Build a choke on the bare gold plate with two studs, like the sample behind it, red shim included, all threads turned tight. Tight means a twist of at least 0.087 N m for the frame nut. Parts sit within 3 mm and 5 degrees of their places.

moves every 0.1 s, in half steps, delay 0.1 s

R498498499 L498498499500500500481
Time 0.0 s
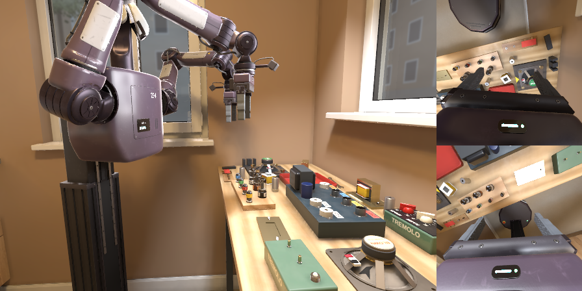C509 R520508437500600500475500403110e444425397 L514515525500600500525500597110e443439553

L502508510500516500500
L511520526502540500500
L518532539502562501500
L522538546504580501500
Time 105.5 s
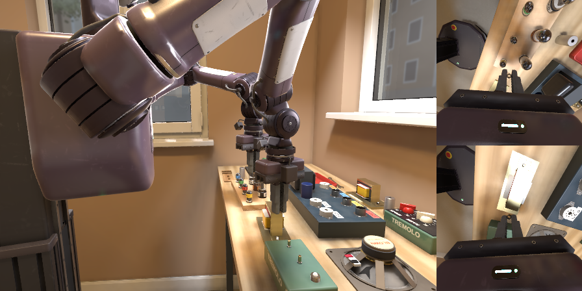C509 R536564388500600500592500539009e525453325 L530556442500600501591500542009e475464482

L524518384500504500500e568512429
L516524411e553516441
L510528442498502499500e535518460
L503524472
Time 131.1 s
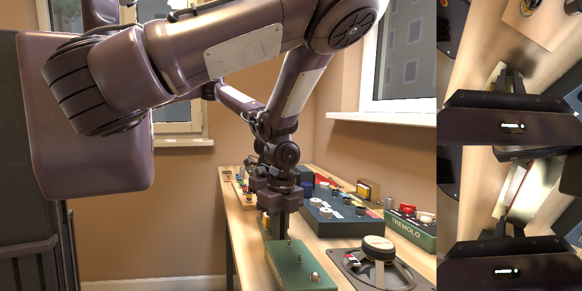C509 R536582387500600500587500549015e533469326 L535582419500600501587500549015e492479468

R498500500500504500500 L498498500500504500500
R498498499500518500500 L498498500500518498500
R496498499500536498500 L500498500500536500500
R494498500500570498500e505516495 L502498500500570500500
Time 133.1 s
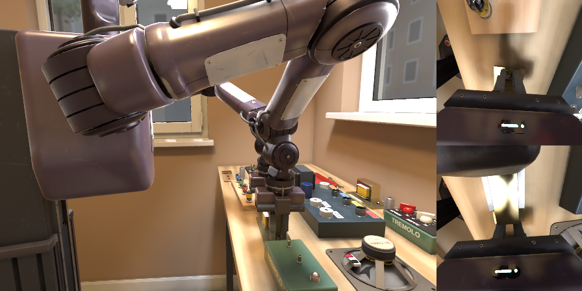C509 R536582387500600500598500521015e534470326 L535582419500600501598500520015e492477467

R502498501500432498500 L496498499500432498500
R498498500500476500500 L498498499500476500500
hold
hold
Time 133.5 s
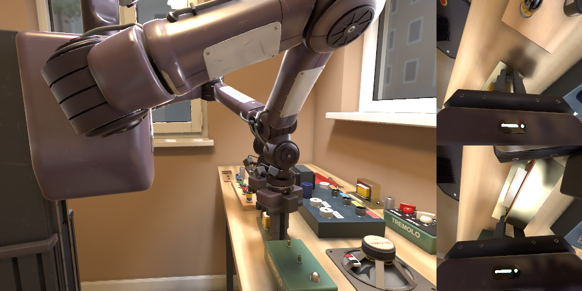C509 R536582387500600500587500549015e533468327 L535582419500600501587500549015e491479469

hold
hold
R498500499500502500485 L498500500500502500485
R498500499500504500500 L498500500500504500500
R498498499500516500500 L498498500500516500500
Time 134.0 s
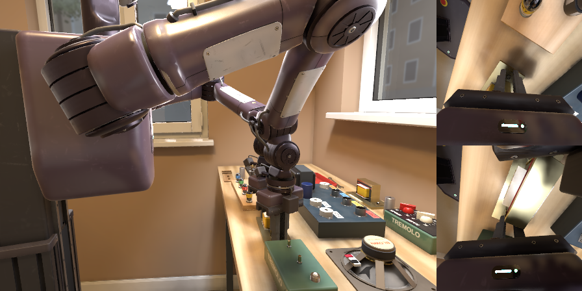C509 R536582387500600500588500548015e533469327 L535582419500600500588500548010e492479469

R496498499500538500500 L500498500500538500500
R494498500500572500500 L502498501500572500500
R492498500500600500500e508526490 L504498501500600500500e503472481
R492498500500614500500e507524488 L504498499500614500500
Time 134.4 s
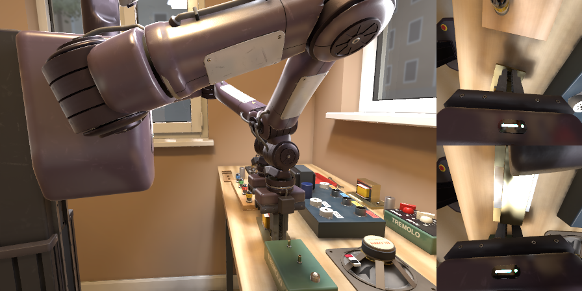C509 R535582387500600500600500499009e534472324 L536582419500600500600500499009e492475467

R492498502500610500500e506526492 L503498497500610500500
R496498501500568500500 L501498498500568500500
R498498500500524498500 L498498499500524500500
hold
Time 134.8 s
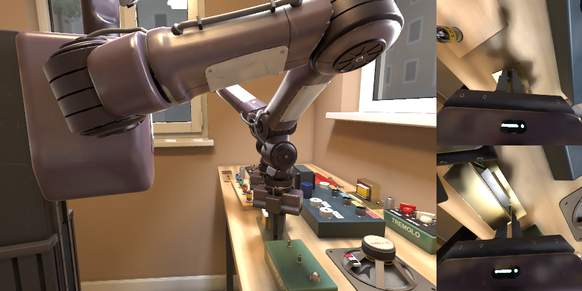C509 R534582387500600500586500449009e535476323 L537582419500600501586500449009e492471463

hold
R500498500500498500510 L496498501500498500510
R500498500502496500506 L496498501500496500506
R500498500502482500500 L496498501500482500500
R502498500500462500500 L494498501500462500500
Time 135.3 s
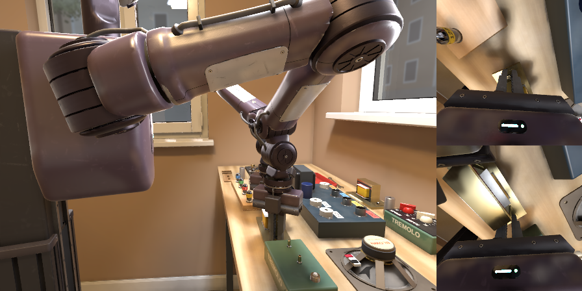C509 R534582387500600500587500451009e535476323 L537582419500600500587500451009e492472464

R502498500500428500500 L494498501500428500500
R501500498500398498500e494474516 L492498500500398500500e500528516
R504500499500386498500 L492498500500384498500e500526515
R504498501500392500500 L491498498500392498500
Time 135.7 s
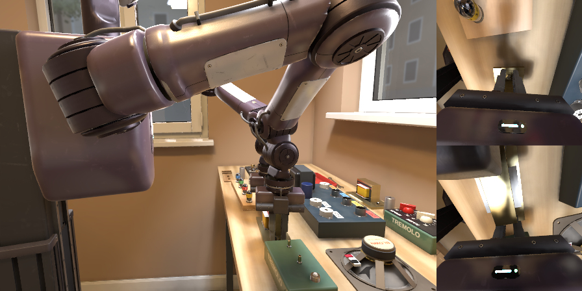C509 R535582387500600500600500509015e534471325 L536582419500600500600500509015e492477468

R502498501500432500500 L494500500500432500500
R500498500500474500500
L500498500500496500500
L498498499
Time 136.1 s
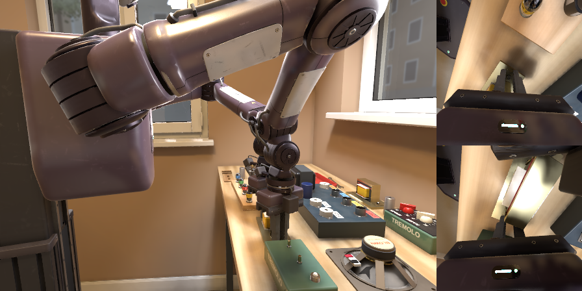C509 R536582387500600500587500549015e533469326 L535582419500600500587500549015e491479469

hold
R496500499500502500485 L498498500500500500485
hold
R498498500500504500500 L498500499500504500500
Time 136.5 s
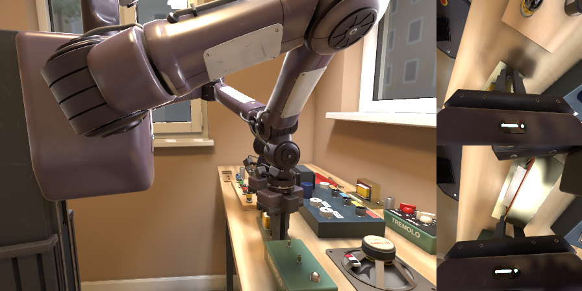C509 R536582387500600500587500549015e533469326 L535582419500600500587500549015e491479469

R498498500500516500500 L498500499500518500500
R496498499500536500500 L500498500500538500500
R494498500500572500500e505516495 L502498501500572500500
R492498500500602500500 L504498501500602500500
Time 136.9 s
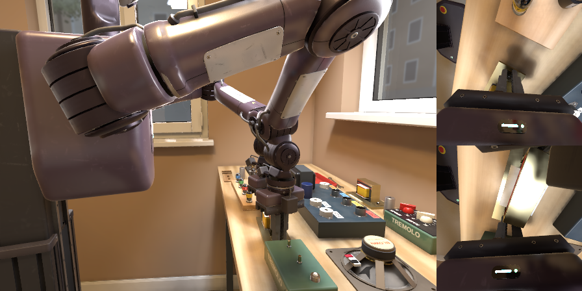C509 R536582387500600500596500529009e534471325 L535582419500600500596500529009e492477468

R492498500500614500500e508528490 L504498499500614500500e504468474
R492498502500610500500e507526494 L504498499500608500500
R494498501500568498500 L502498500500568500500
R498498500500524498500
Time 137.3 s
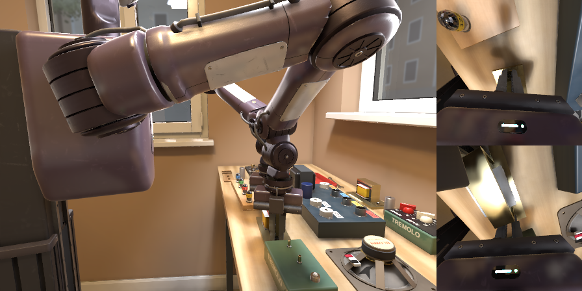C509 R534582387500600500588500452009e535476323 L537582419500600500588500453009e492471463

R500498500500504500500 L498498500500504498500
hold
hold
R500498500500500500510 L496498501500500500510
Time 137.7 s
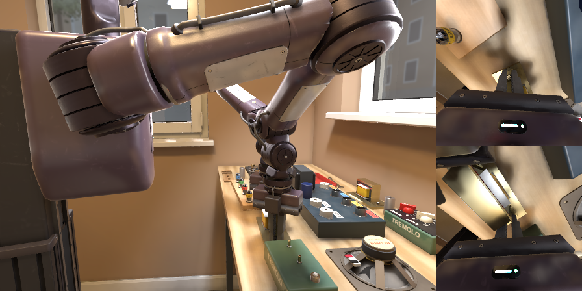C509 R534582387500600500586500449009e535476323 L537582419500600500586500448009e492471463

R500498500500496500506 L496498501500496500506
R500498500500482498500 L496498501500482500500
R502498500501462498500 L494498501500462500500
R504498499500428500500 L494498501500428500500
R503498497500398500500e493474514 L492498500500398500500e502528514
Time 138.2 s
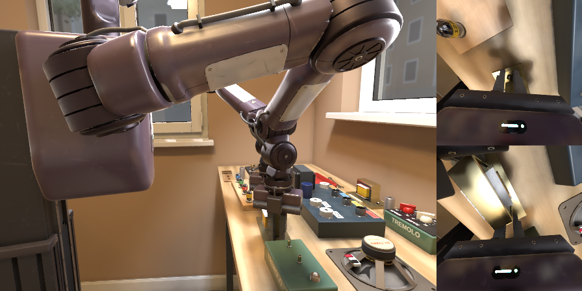C509 R535582387500600500595500468016e535475323 L536582419500600500595500468015e492474466

R504498499500386500500 L492498500500386500500e500528515
R502498500500390500500 L491498498500392500500e501532512
R500498502500432500500 L494500500500432500500e501522506
R498498500500476500500
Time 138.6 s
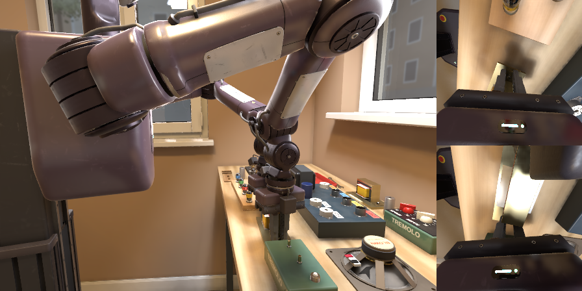C509 R536582387500600500589500545015e533469326 L535582419500600500589500545015e491479469

R498500499
L498498499500500500500
hold
hold
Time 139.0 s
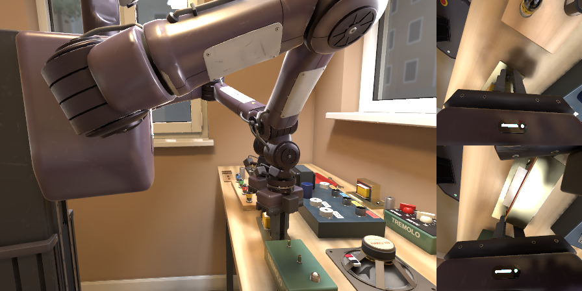C509 R536582387500600500587500549015e533469327 L535582419500600500587500549015e491479469

R498498500500502500485 L498498500500500500485
R500498500500504500500 L500498500500504500500
R498498499500516500500 L500498500500518500500
R495500497500538498500 L500500500500538500500
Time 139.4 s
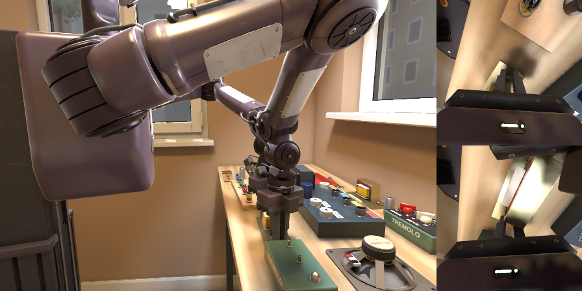C509 R536582387500600500590500544010e533469326 L535582419500600500590500544015e491479469

R494500500500572498500 L502500500500570500500
R492500500500602500500e508526490 L504498499500600500500e505474480
R492500500502614500500e507526488 L506498499500616500500
R492500502502610500500e506526492 L503498497500610500500
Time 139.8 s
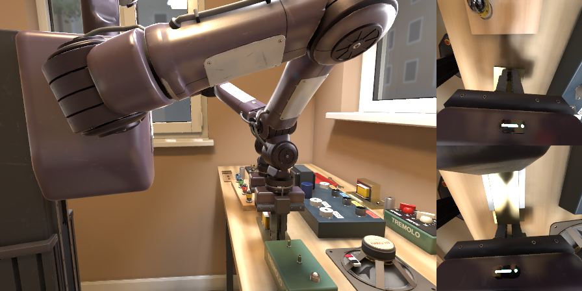C509 R535582387500600500597499477009e535474324 L536582419500600500597500477009e492474465

R496500501500568500500e505520495 L501498498500568500500
R498500500500524500500 L498498499500524500500
hold
hold
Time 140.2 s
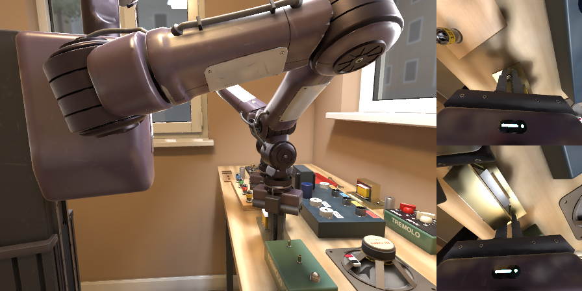C509 R534582387500600500586500448009e535476323 L537582419500600500586500448009e492471463

R500500500500500500510 L496498499500498500510
R500500500500496500506 L496498499500496500506
R500500500500482500500 L496498499500482500500
R502500500500462500500 L494498500500462500500
R502498500500428500500e496482509 L494498501500428500500
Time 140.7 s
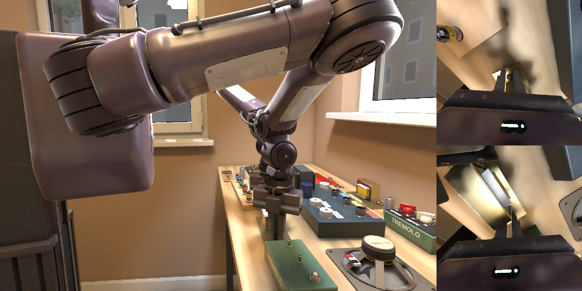C509 R535582387500600500590500457015e535476323 L536582418500600501590500457019e492473464

R502498500500398500500 L492500502500398500500
R504498499500384500500e492470517 L492500502500384498500e499530519
R504498499500390500500 L492500500500390498500e499524513
R502498500500432500500 L493498498500432500500e501518506
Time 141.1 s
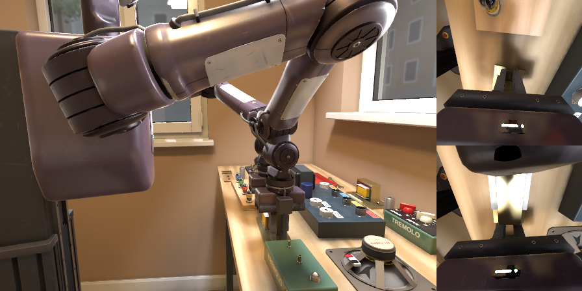C509 R536582387500600500595500530015e533469326 L535582419501600500595499530015e491478468

R498500500500476500500
hold
L500500500500500500500
R498498499500502500485 L498498500500500500485
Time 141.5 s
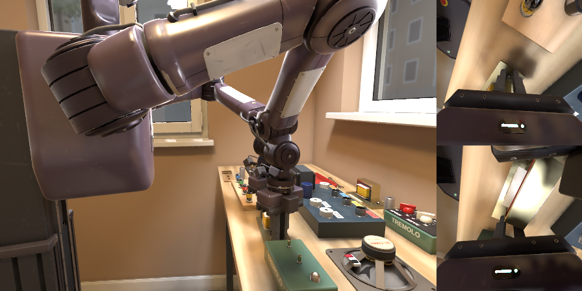C509 R536582387500600500587500549015e533469327 L535582419500600500587500549015e492479469

L498498500
R498498499500504500500 L498498500500504500500
R498498499500516498500 L500498500500518500500
R496498499500536498500 L502498500500536498500
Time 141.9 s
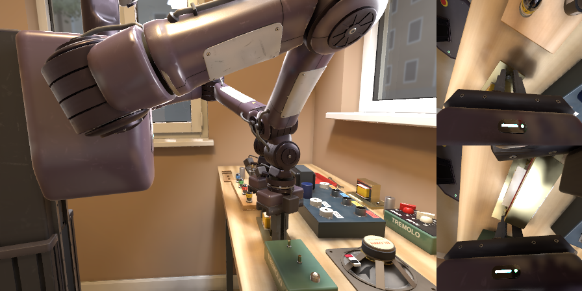C509 R536582387500600500589500546009e533469326 L535582419500600500589500546009e492479469

R494498500500572500500 L502498501500570498500
R494498500502602500500e507526486 L504498501500602500500e505474478
R492498500502614500500 L506498499502616500500
R494498501502610500500 L503498497502610500500
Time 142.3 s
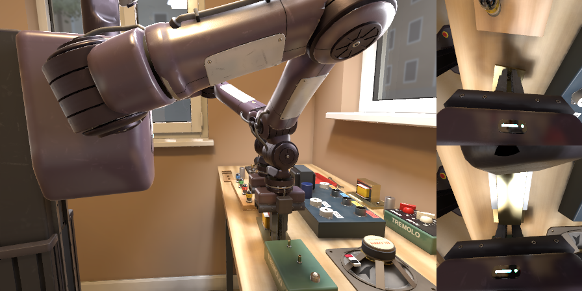C509 R535582387500600500599500488009e535474323 L536582419500600500599500488009e492474465

R496498501500570500500e504516499 L501498498500568500500
hold
hold
L498498500500500500500
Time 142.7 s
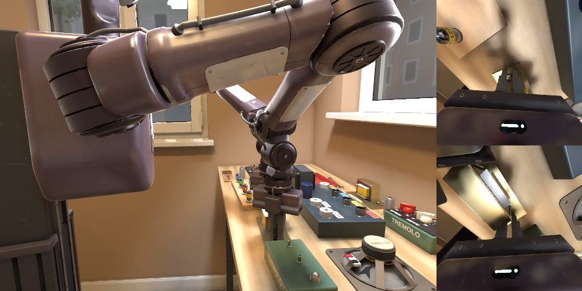C509 R534582387500600500586500449009e535476323 L537582419500600501586500449009e492472464

hold
R500498500500500500510 L498498500500500500510
R500498500500500500506 L498498500500500500506
R500498500500496498500 L498498500500496500500
R500498500500482498500 L496498501500482500500
R501498498500462500500 L496498501500464500500e501508504
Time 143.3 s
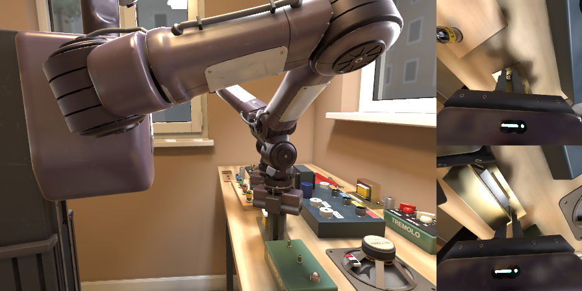C509 R535582387500600499588499453015e535476323 L537582419500600500589500454015e492472464

R501500498500428500500 L494500500500430500500
R502500500500398500500e495476512 L492500500500398498500
R504498501500384500500 L492498500500384498500e499532519
R504498501500390500500 L492498500500390500500e501526510
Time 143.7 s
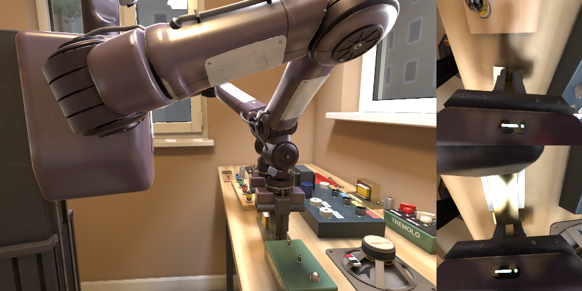C509 R536582387500600500598500520015e534471325 L536582419501600500598499520015e492477468

R502498500500432500500 L494500500500432500500
R500498498500476500500
L498498499
L498498499500500500500
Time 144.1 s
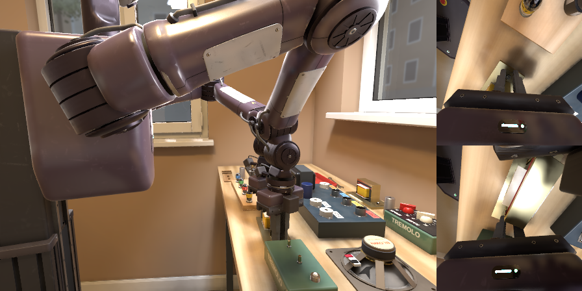C509 R536582387500600500587500549015e533469326 L535582419500600500587499549015e491479469

hold
R496498501500500500485 L498498500500500500485
hold
R498500500500504500500 L498498500500504500500
R498500499500518500500 L498500500500518500500
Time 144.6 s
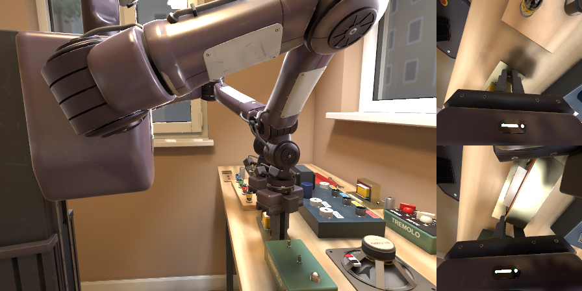C509 R536582387500600500588500548009e533469326 L535582419500600500588500548009e491479469

R496500499500538500500 L500500502500538500500
R494500500500572500500e506518492 L502500501500570500500
R494500500500602500500 L504500501500600500500
R492500500500614500500e508528490 L504500499500614500500e506470474
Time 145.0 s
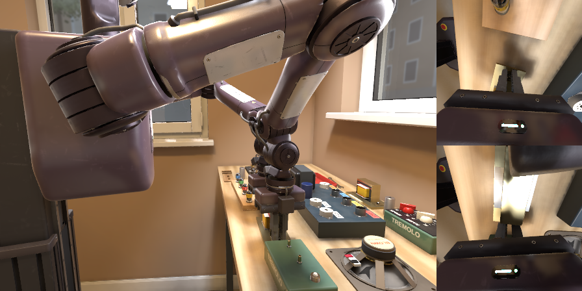C509 R535582387500600500600500499009e534473324 L536582419500600500600500499009e492476467

R492500502500610500500e506526492 L504500499500610500500
R496500501500568500500 L502500500500570500500
R498500500500524500500
hold
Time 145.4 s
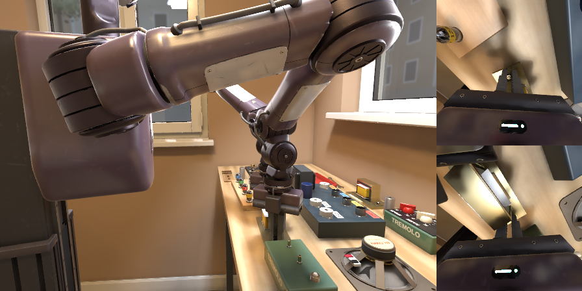C509 R534582387500600500586500448009e535476323 L537582418500600500586500449009e492471463

hold
R500500500500498498510 L498498500500500500510
R500500500500496498506 L498498500502496500506
R500500500502482500500 L496498501502482500500
R500498498500462500500 L496498501500462500500
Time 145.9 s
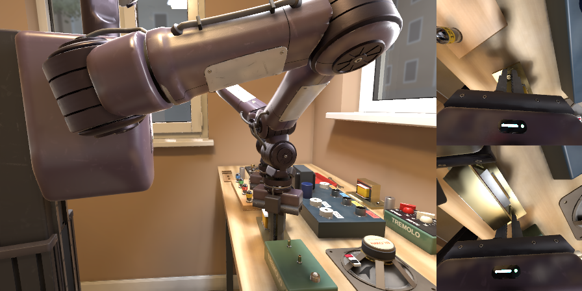C509 R535582387500600500587500451019e535476323 L537582419500600501587500451009e492472464

R501498498500428500500 L494500501500430498500
R502498500500398500500e493474514 L492500500500400498500e500528516
R504498501500386500500 L492498500500386500500e500532516
R504498501500392500500 L491498498500390500500e501530512
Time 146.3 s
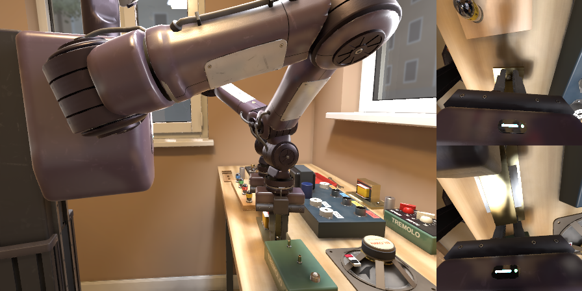C509 R536582387500600500600500509015e534471325 L536582419500600500600500509015e492477468

R502498500500432500500 L494500500500432500500
L498498499500476500500
R498500499500496500500 L498498499
hold
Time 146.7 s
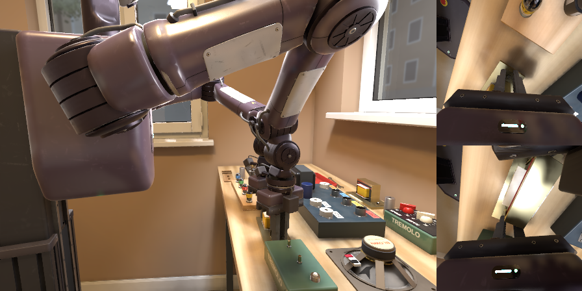C509 R536582387500600500587500549015e533469326 L535582419500600500587500549015e491480469

hold
R498498500500502500485 L498498500500502500485
R498498500500504500500 L498498500500504500500
R498498500500518498500 L500500500500518500500
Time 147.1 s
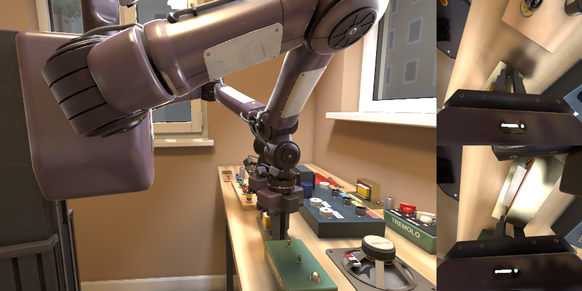C509 R536582387500600500588500548015e533469326 L535582419500600500588500548015e491479469

R496500499500538498500 L500500500500538500500
R493500498500570500500 L502498500500570500500
R493500498500600500500e507526488 L504498501500600500500e503472481
R492500500502616500500 L506498499500614500500
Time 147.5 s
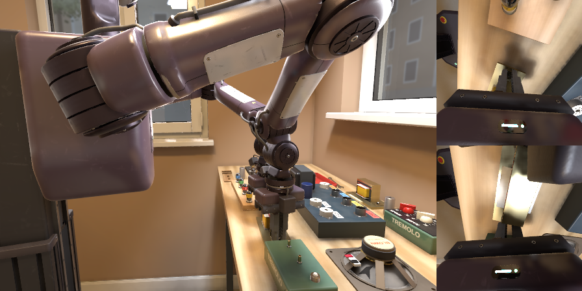C509 R535582387500600499600500510009e534473324 L536582419500600500600500510009e492476467

R492500502502610500500e506526492 L504498499500610500500
R496500501500568500500e504514499 L501498498500568500500
L498498500500524500500
R500498498500504500500 L498498500
